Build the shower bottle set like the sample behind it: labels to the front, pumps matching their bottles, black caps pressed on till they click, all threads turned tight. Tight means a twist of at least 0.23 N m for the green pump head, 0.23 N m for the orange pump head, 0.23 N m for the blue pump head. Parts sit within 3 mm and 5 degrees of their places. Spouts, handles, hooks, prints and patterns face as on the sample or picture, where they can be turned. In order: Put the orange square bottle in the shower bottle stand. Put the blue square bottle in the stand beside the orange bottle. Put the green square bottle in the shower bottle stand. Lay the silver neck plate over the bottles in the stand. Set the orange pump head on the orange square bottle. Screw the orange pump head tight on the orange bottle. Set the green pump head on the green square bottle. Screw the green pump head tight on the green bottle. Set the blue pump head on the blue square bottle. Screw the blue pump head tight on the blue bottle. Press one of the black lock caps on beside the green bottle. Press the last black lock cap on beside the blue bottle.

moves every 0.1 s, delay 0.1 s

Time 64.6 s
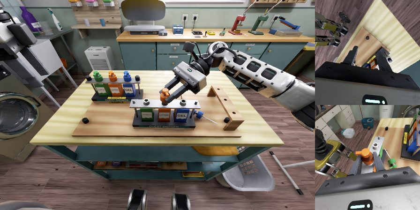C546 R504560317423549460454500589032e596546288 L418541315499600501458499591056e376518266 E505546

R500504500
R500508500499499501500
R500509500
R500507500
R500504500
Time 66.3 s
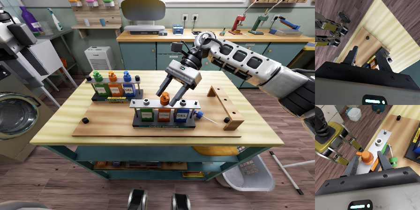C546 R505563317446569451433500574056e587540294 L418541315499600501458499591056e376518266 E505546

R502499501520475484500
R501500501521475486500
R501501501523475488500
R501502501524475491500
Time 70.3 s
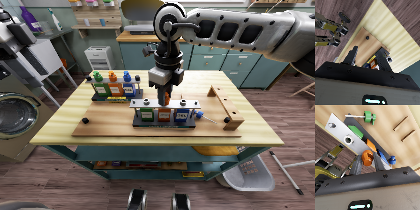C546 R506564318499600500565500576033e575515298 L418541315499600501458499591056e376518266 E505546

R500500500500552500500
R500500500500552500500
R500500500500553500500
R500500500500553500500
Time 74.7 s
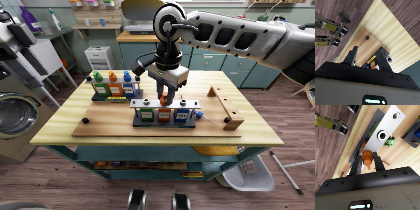C546 R506564318500600500436500577033e575519299 L418541315499600501458499591056e376518266 E505546

R500500500500551500500e502492498
R500500500500551500500
R500500500500551500500
R500500500500551500500
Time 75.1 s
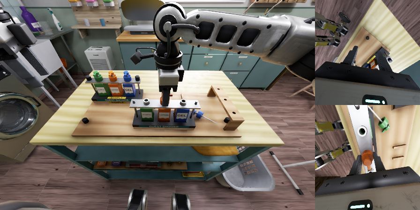C546 R506564318500600500507500600033e575516298 L418541315499600501458499591056e376518266 E505546

R500500500500551500500
R500500500500551500500
R500500500500551500500
R500500500500551500500
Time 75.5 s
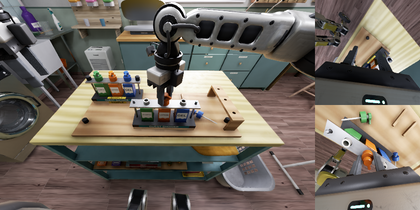C546 R506564318500600500581500559033e575513298 L418541315499600501458499591056e376518266 E505546

R500500500500551500500
R500500500500551500500
R500500500500551500500
R500500500500551500500e499488497
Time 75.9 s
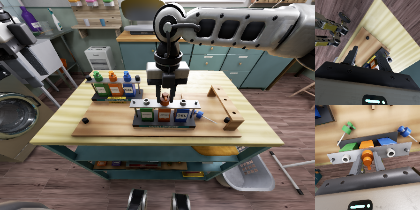C546 R506564318500600500600500495033e575512297 L418541315499600501458499591056e376518266 E505546

R500500500500551500500
R500500500500551500500
R500500500500551499500
R500500500500551499500
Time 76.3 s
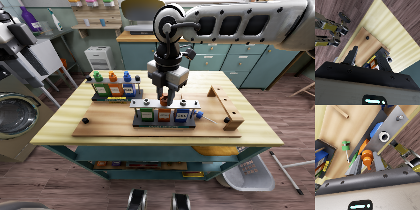C546 R506565318500600500561500421033e574506296 L418541315499600501458499591056e376518266 E505546

R500500500500549500500
R500500500500535500500
R500500500500519500523
R500500500500508500500
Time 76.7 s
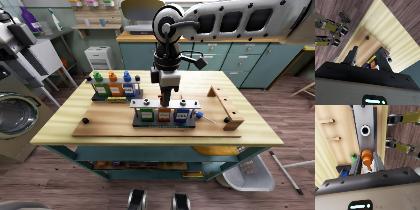C546 R506565318500600500508500400033e574504295 L418541315499600501458499591056e376518266 E505546

hold
hold
R500500500500496500500
R500500500500477500500
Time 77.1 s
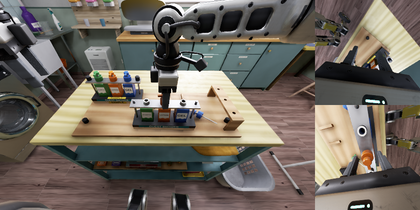C546 R506565318500600500500500400056e574504295 L418541315499600501458499591056e376518266 E505546

R500500500500457500500
R500500500500448500500
R500500500500446500500
R500500500500446500500
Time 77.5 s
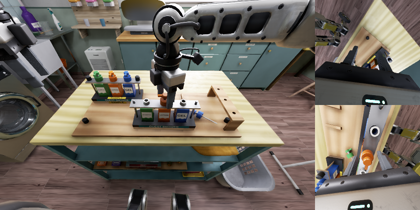C546 R506565318500600500552500414056e574507296 L418541315499600501458499591056e376518266 E505546

R500501500500446500500
R500500500500446500500
R500500500500447500500
R501500500501447500500
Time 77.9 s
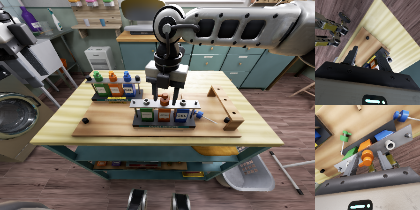C546 R505565318500600500599500489056e575512297 L418541315499600501458499591056e376518266 E505546

R500500500500446500500
R500500500500446500500
R500500500500446500500
R500500500500446500500
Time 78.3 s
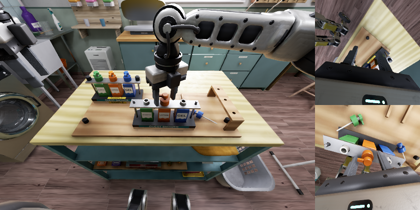C546 R506565318500600500582500557056e575514298 L418541315499600501458499591056e376518266 E505546

R500500500500446500500e499504501
R500500500500446500500
R500500500500447500500
R500500500500447500500
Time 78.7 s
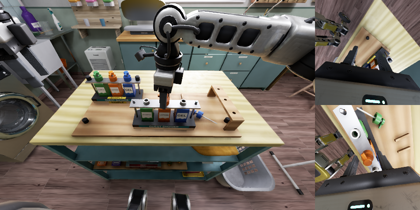C546 R506565318500600500505500600056e575517299 L418541315499600501458499591056e376518266 E505546

R500500500500446500500
R500500500500446500500
R500500500500446500500
R500500500500446500500
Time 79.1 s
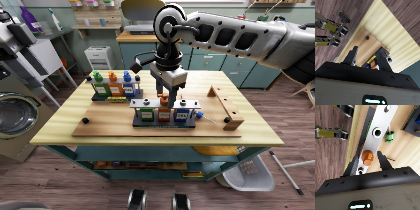C546 R506565318500600500439500579056e575519299 L418541315499600501458499591056e376518266 E505546

R500501500500446500500
R500500500500446500500
R500500500500447500500
R500500500500447500500
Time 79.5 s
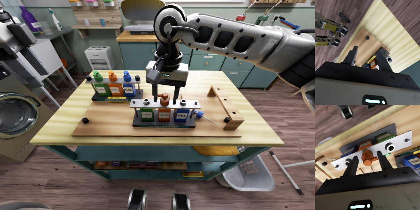C546 R506565318500600500400500509056e575522299 L418541315499600501458499591056e376518266 E505546

R500500500500446500500e500500500
R500500500500446500500
R500500500500449499500
R499500500500464500500
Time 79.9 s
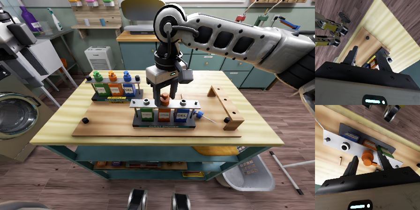C546 R506565318500600500431500427056e574523300 L418541315499600501458499591056e376518266 E505546

R500500500500481500500
R501500500500492500500
R500500500
hold
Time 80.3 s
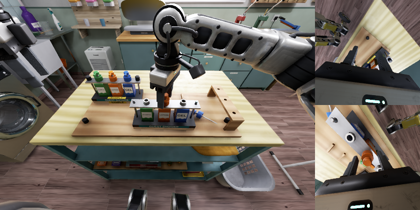C546 R506565318500600500453500412056e574523300 L418541315499600501458499591056e376518266 E505546

R500500500500500500473
hold
hold
hold
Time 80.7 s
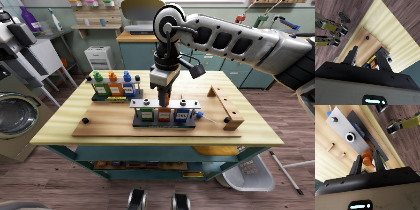C546 R506565318500600500454500411033e574523300 L418541315499600501458499591056e376518266 E505546

hold
R500500500500500500495
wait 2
R500500500500521500500
R500501500500542500500
R500501500500549500500
R500501500500549499500
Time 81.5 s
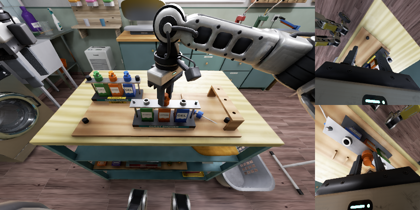C546 R506565318500600499429500430033e574523300 L418541315499600501458499591056e376518266 E505546

R500501500500550499500
R500501500500550500500
R500501500500550500500
R500502500500549500500
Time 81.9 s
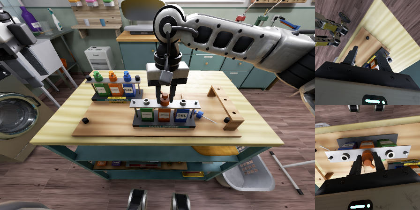C546 R506565318500600500400500507033e574521299 L418541315499600501458499591056e376518266 E505546

R500502500500549500500
R500502500500550500500
R500502500500550500500e500493499
R500502500500549500500
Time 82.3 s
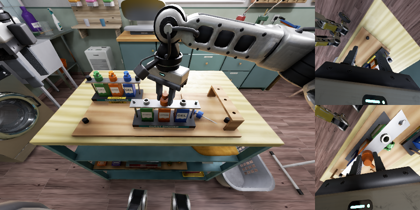C546 R506565318499600500425500566033e575521299 L418541315499600501458499591056e376518266 E505546

R500503500499549500500
R500503500499546500500
R500503500500529500500
hold
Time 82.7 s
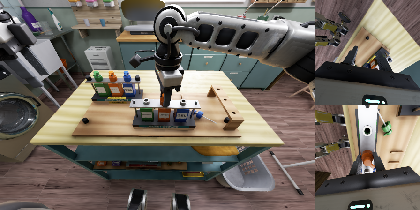C546 R506565318500600500493500600033e575518299 L418541315499600501458499591056e376518266 E505546

R500502500499502500500
hold
hold
R500503500500522500500
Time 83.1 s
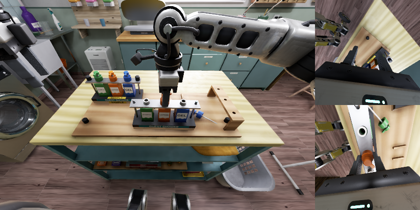C546 R506565318500600500498500600033e575518299 L418541315499600501458499591056e376518266 E505546

R500503500500541500500
R500503500499531500500
hold
R500503500500502500500
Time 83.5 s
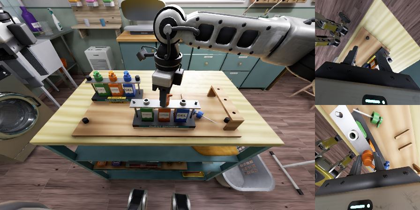C546 R506565318500600500537500593033e575517298 L418541315499600501458499591056e376518266 E505546

hold
hold
R500503500499522500500
R500503500500542500500
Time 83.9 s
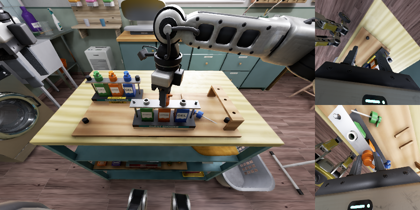C546 R506565318500600501538500592033e575517298 L418541315499600501458499591056e376518266 E505546

R500503500500531500500
hold
hold
hold
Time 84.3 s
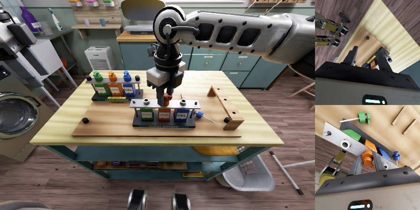C546 R506565318500600501572500570033e575515298 L418541315499600501458499591056e376518266 E505546

R500503500500523500500
R500503500500542500500
R500503500500531500500
hold
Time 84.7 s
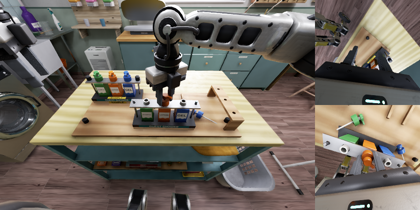C546 R506565318500600501592500539033e575514298 L418541315499600501458499591056e376518266 E505546

R500502500500502500500
hold
hold
R500503500500522501500e500495499
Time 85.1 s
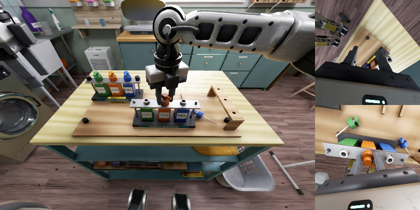C546 R506565318500600501594500534033e575514298 L418541315499600501458499591056e376518266 E505546

R500503500500541501500
R500503500500531500500
hold
hold
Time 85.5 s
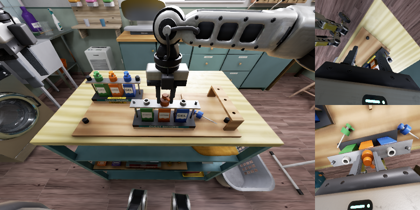C546 R506565318500600501600500494033e575512297 L418541315499600501458499591056e376518266 E505546

hold
R500503500500523500500
R500503500500542500500
R500503500500531501500
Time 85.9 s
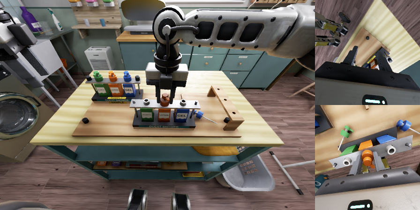C546 R506565318500600501598500480033e575512297 L418541315499600501458499591056e376518266 E505546

R500503500500512501500
hold
hold
R500503501500503500490
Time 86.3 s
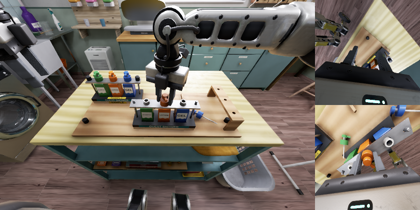C546 R506565318500600501590500456033e575511297 L418541315499600501458499591056e376518266 E505546

R500504501
R500504501500507500500
R500504501500510500500
R500504501500509500500
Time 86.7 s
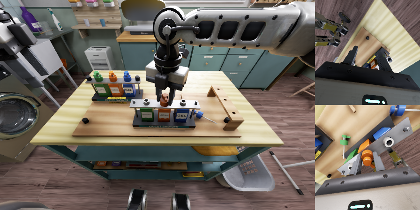C545 R506565318500600501588500453033e575511297 L418541315499600501458499591056e376518266 E505546

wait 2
R500507501
R500509501
R500509501500506500500
R500509501500508500500
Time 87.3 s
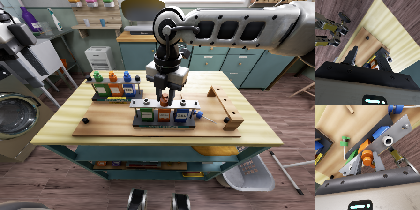C545 R506566318500600501587500450033e575511297 L418541315499600501458499591056e376518266 E505546

hold
R500509501500506500500
hold
hold
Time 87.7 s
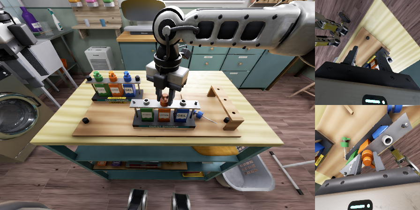C545 R506566318500600501585500447033e575510297 L418541315499600501458499591056e376518266 E505546

R500505501
R500501501499505500523
R500500500
R500500500
hold
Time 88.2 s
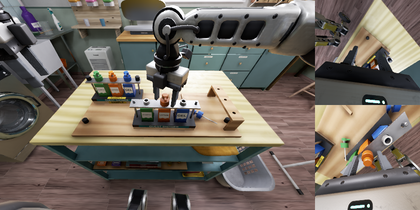C546 R506565318500600500583500445056e575510297 L418541315499600500458499591056e376518266 E505546

hold
hold
R502481500500499500500 L512504504499498501490
R506463499500498500500 L525509508497497503500e512488520
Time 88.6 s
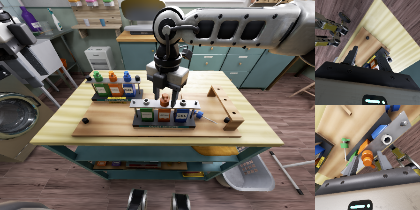C546 R506565318500600500583500444056e575509296 L418541315499600501457499590056e377517267 E505546

R521461496500493500500 L535513511496496505500
R537470493500487500500 L541514513496495506500
R548481490500484500500 L544515514496495507500e531481537
R552490489500482500500 L544515514496495507500e535480535
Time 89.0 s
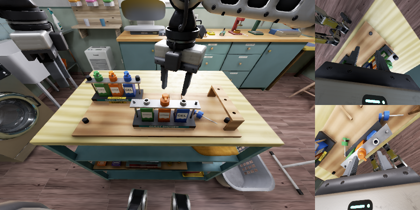C546 R517549315500600501590500456056e587505290 L435546320491599494452501587046e387510282 E505546

R554494489500481500500 L544514514496495506500e540478532
R554495489500481500500 L544515514496495506500e543483531
R554494489499481500500 L543514514496495506500e546491531
R553494489499481499500 L543515514496495506500e548499530
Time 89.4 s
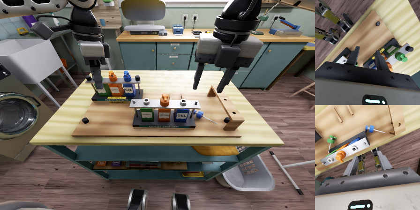C546 R538547311499600501598501479056e602508281 L451552325483598488446501584046e401503292 E505546

R553495489500481499500 L544515514496495506500e551503527
R554495489500481499500 L544515513496495506500e554505523
R554494489500482500500e525506460 L544516513496495506500e557504517
R553494490500482500500e521505460 L542518513496495506500e559505513
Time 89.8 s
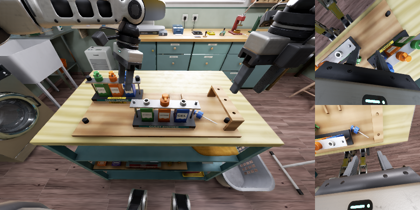C546 R562544306500600501600500508056e617513266 L471559332475594479439501579046e424504304 E505546

R553494490500481499500e517509465 L535526511497496505500e550513510
R550495490499482499500 L526535509498498503500e539522509
R540495492500486500500 L514536505499499502500
R528496494500490500500 L505531502
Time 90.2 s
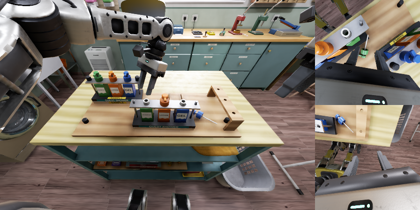C546 R585542302499600500594500535056e625517249 L486570336469591472434500575046e446510309 E505546

R514498497500494499500 L500519500
L499509500
hold
hold
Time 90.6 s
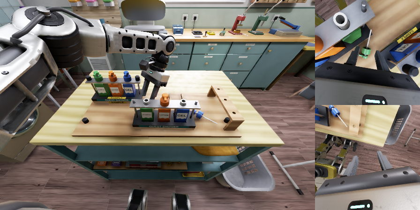C546 R592541300500600501590500544056e626519245 L488579337468591472434500575046e448515310 E505546

hold
L500507500
R500500500 L500514500
L500517500
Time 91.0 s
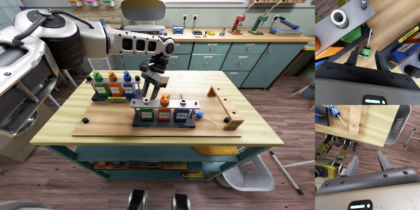C546 R592541300500600501590500544056e626519245 L488581337468591472434500575046e448516310 E505546

L500516500
L500516500
L500516500
L500514500e501505500
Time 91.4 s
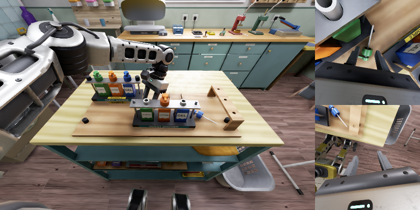C546 R592541300500600501590500544056e626519245 L488589337468591472434500575046e449521311 E505546

L500511500e501504500
L500507500e501502500
hold
hold
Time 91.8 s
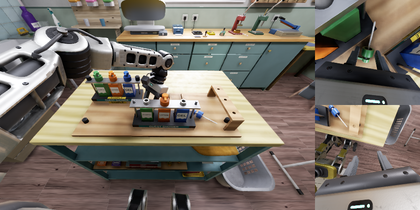C546 R592541300500600501590500544056e626519245 L488593337468591472434500575046e449522311 E505546

hold
L500500500500500500483
hold
hold
hold
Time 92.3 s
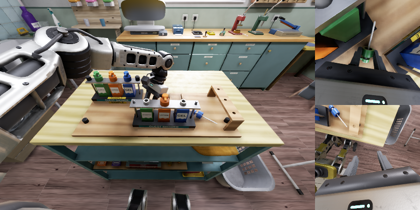C546 R592541300500600500590500544056e626519245 L488593337468591472434500575033e449522311 E505546

L500500500500500500495
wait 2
L502489502500500500490
L504476504
L504462503
L502453501
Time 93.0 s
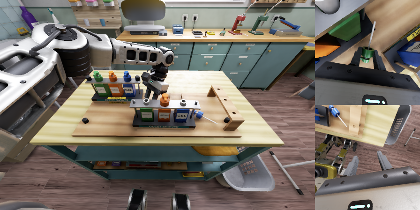C546 R592541300500600500590500544056e626519245 L489586338468591472434500575032e450518311 E505546

L500449500500500498500e496472494
Re500497498 L500451498501501495500e490470493
L500459495505504486500
L501468492509507476500
